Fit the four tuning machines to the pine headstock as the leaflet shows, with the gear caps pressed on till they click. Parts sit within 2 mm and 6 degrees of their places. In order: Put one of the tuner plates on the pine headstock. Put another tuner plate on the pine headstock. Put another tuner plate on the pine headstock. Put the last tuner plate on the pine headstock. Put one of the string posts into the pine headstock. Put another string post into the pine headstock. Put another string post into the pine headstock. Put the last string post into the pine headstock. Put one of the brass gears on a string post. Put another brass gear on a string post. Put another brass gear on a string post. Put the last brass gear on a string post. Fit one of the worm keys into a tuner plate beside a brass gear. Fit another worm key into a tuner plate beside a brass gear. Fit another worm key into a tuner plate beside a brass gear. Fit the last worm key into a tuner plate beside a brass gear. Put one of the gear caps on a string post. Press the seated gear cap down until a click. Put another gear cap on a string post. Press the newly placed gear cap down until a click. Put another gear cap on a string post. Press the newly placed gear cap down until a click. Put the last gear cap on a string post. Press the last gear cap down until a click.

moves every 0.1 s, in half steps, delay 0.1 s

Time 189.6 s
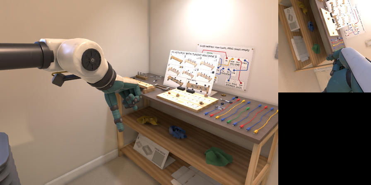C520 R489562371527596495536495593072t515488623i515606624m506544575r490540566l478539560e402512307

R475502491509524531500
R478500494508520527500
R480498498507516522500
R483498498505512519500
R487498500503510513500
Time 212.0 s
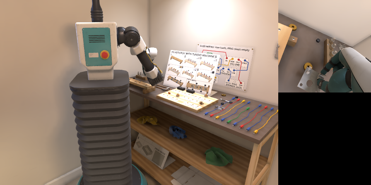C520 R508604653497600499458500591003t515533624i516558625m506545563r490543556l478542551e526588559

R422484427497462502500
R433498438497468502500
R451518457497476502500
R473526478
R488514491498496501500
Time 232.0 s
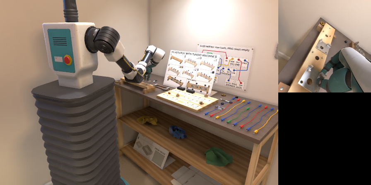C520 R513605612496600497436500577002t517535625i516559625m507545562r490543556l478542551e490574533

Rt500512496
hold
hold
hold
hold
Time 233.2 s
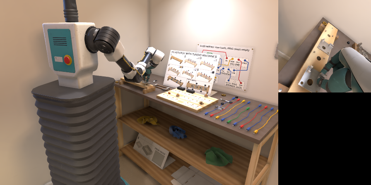C520 R513606613496600496435501576002t516535625i516559625m507545562r490543556l478542551e490574534

R497508500
R498506501
R499506498
R499504498
R499506498
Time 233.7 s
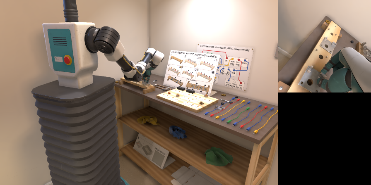C520 R513609613497600494434502575002t516536625i516559625m507545562r490543556l478542551e490573535

R497506500t500509497i501490497
Rt500503499i500496499
Rt500499500i500501500
Rt500497500i500503500
Rt500495500i500505500
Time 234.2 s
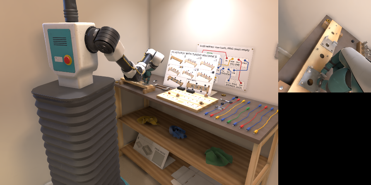C520 R513610613497600494434503575005t516534625i516561626m507545562r490543556l478542551e490573535

Rt500493500i500506500m500499505r500498504l500498504
Rt500496500i500502500m500499504r500499504l500499503
Rm499499508r500498507l501498506
Rm499500505l500500503
Rm500500503r500500504l500500503
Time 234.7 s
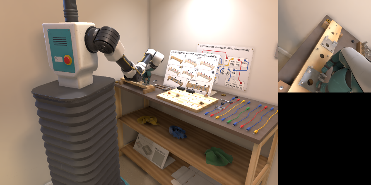C520 R513610613497600494434503575011t515528625i516565626m506543570r490540562l478540556e490573535

Ri499500500m500500502r500500502l500500502
Rm500500503r500500502
Rm500500502r500500502
Rm500500502l501500501
R499482498t500499500i500501500r500500501
R501456494l500499501
R518440481502508499500l500499501
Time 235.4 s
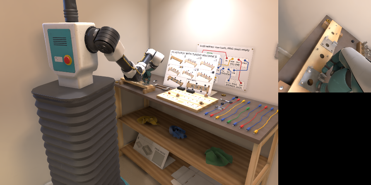C520 R514608613497600494434503575012t515528625i515566626m506543574r490541566l479540559e490572535

R545446457502520499500
R569468436500530500500m500500501
R580488427500534500500
R585498423500534500500
R582502426502534499500
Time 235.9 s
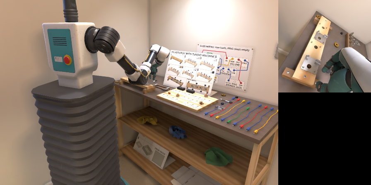C520 R528600600497600496451502587012t515527625i515566626m506543574r490540566l479539560e502578520

R580502427502534499500
R580504424500534500500
R580502424500534500500
R582502426500534497500
R582502426500536497500
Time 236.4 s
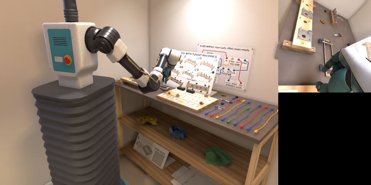C520 R550601581496600497480502598012t515527625i515567626m506543574r490540566l479539560e516579497

R582504426502536499500
R582502426502534499500
R582502426500534497500
R582502426500534497500
R582504426500534497500
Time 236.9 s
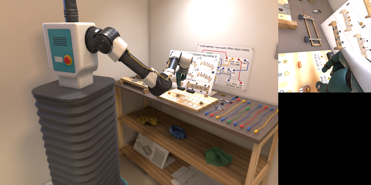C520 R572603562497600499510501599012t515527625i515567626m506543574r490540566l479539560e527570474

R582502426502534499500
R582502426500536500500
R583502425499536498500
R580502427500534497500
R582502426500534497500
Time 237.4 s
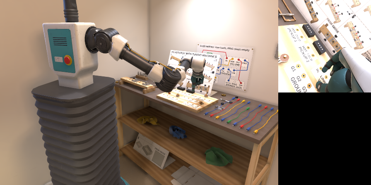C520 R593604543498600500540501592012t515527625i515567626m506543574r490540566l479539560e532557460

R583502425500534497500
R580506427498534497500
R580510427498534497500
R565518441499528498500
R543530461500520497500
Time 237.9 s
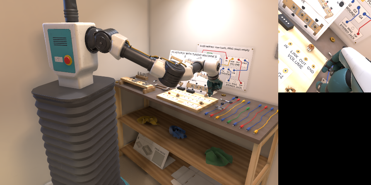C520 R615606524499600500565500576012t515527625i515567626m506543574r490540566l479539560e534554459

R521530481499510498500
R503516495499504498500
R497502500
hold
hold
